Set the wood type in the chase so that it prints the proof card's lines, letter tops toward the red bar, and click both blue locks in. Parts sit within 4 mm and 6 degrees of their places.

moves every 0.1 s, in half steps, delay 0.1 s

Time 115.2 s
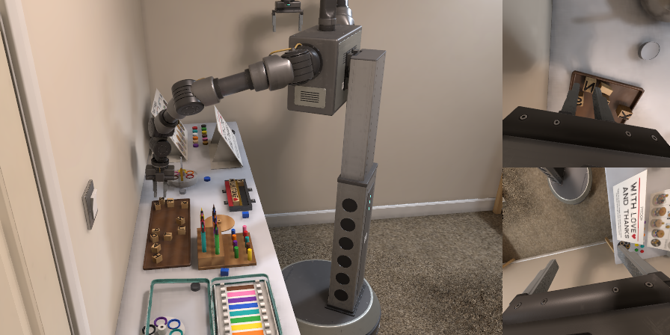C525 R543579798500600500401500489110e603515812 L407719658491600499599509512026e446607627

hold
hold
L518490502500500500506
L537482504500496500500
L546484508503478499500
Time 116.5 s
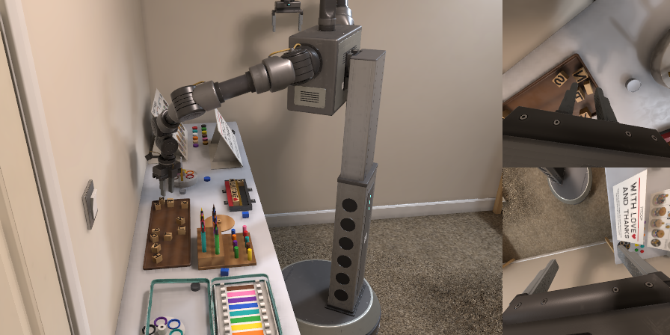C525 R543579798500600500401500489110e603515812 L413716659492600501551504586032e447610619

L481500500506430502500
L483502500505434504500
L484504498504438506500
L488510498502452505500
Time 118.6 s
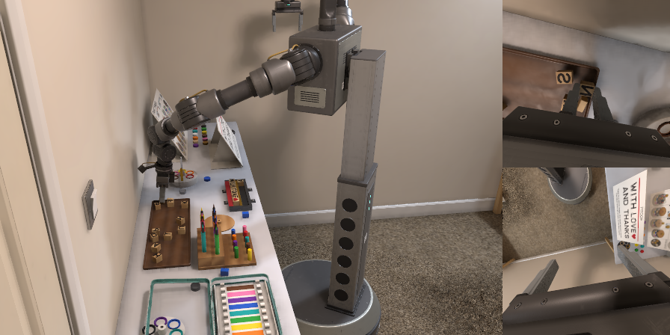C525 R543579797500600500401500489110e604515812 L408724659488599499489500599024e450619622

L500476500
L506454502500502500500
L528444510500516500500e489458466
L558448521500532500500
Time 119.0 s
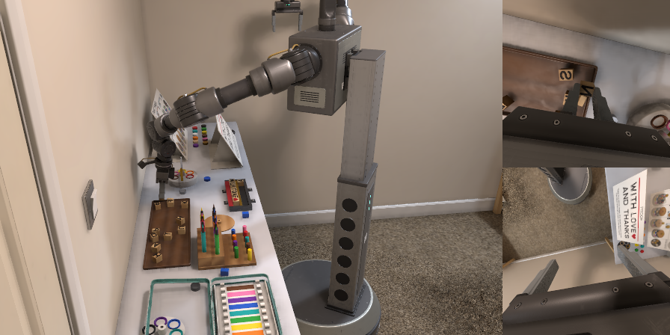C525 R542579798500600500401500489110e604515812 L410716660487599499494500600024e448614618

L588464533500550500500
L607478540501560498500
L614488543499564497500
L618492544499566497500
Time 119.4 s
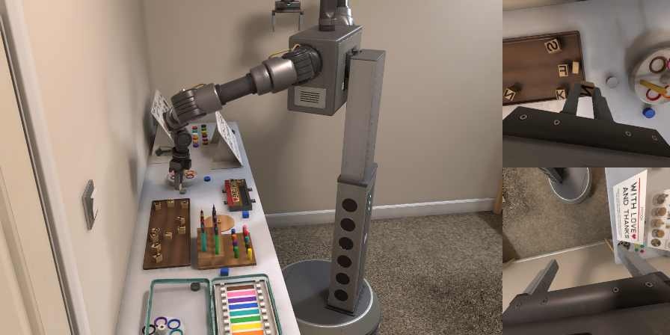C525 R543579798500600500401500489110e603515812 L431710667488599504534500594024e448610612

L618496544501566498500
L618498544501566498500
L618502544500566500500
L619506542500566500500e499518551
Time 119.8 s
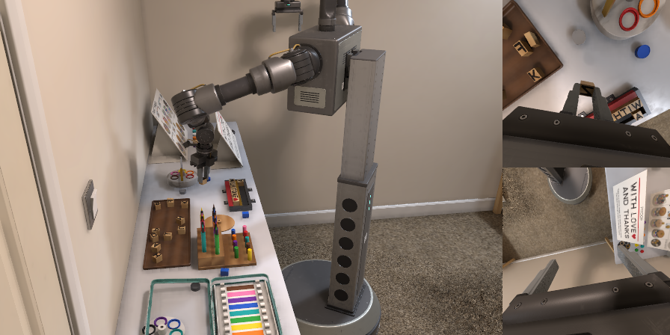C525 R543579797500600500401500489110e603515812 L455710676491599509573500568024e448613617

L619510542500564500500e500522559
L616512543500564500500
L609514539498560499500
L598518535499554497500
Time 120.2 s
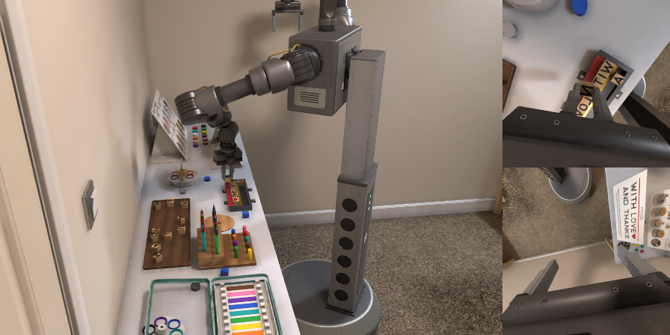C525 R543579798500600500401500489110e604515812 L479712685496599512596501528024e449618631

L562528522501534498500
L526534509500516500500
L506526500
L500512500
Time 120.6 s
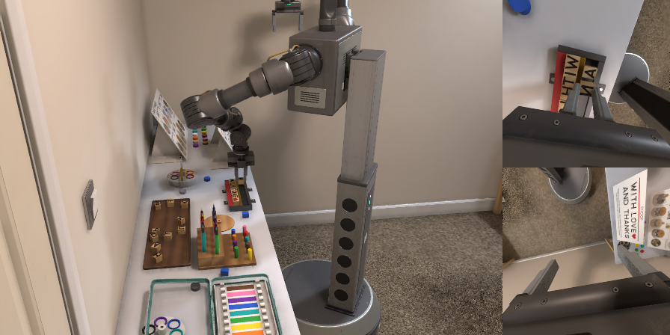C525 R543579798500600500401500489110e604515812 L488718688498599512599500511024e452624636

L500504500
hold
hold
hold
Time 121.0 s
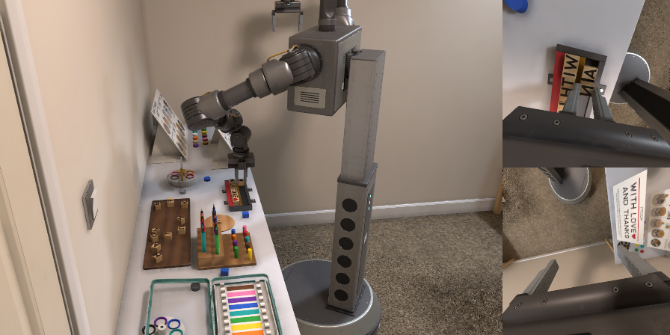C525 R543579798500600500401500489110e604515812 L488719688498599512599500512024e452625636

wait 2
L499502502
L501506503
L501508503
L500510500
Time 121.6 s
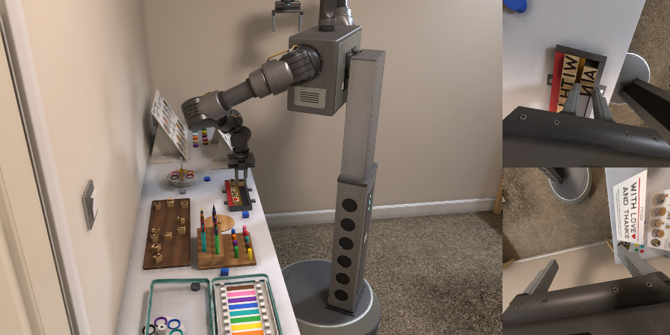C525 R543579798500600500401500489110e604515812 L488720688498599512599500512024e452625637

L500512500
L499510502
L500506506
L499504510
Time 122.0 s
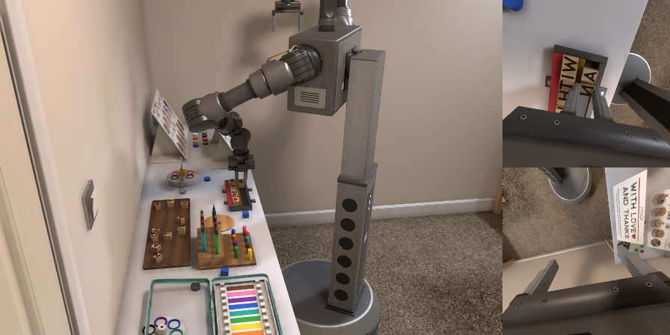C525 R543579797500600500401500489110e604515812 L488722689498599512599500512024e453626637

L500504513
L498502512
L499502510
L499502510
